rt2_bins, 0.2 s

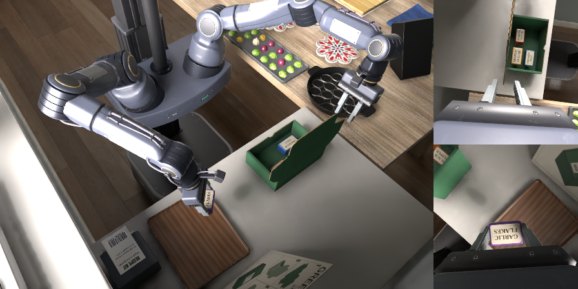R 567 -215 91, 21 22 -95, 72 -69 0, 64. L 635 258 200, 2 -32 -95, -100 -5 -1, 35. Base. Camera 957 -467 1034, -46 34 -82, 61 79 -1

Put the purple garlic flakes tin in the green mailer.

0 124 156 140 128 128 106 142 128 128 128 128 128 128 173 128 128 128
